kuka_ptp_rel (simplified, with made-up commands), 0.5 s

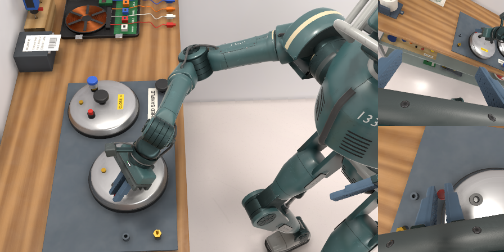R joints 64 32 -62 90 -139 76 47, 628 -152 107, 61 6 -79, 7 -100 -2, 13. L joints 17 105 36 126 -60 74 35, 346 261 434, 66 -35 -67, -32 -93 17, 110. Torso joints 329. Base. Camera 710 434 1123, -26 -55 -80, -90 43 0

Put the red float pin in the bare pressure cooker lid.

R: PTP_REL {A1 -1.96, A2 8.04, A3 2.23, A4 2.89, A5 6.06, A6 -4.62, A7 -8.57}
R: GRIP(0.0)
L: PTP_REL {A1 -0.04, A2 0.05, A3 0.00, A4 0.00, A5 0.01, A6 -0.05, A7 0.01}
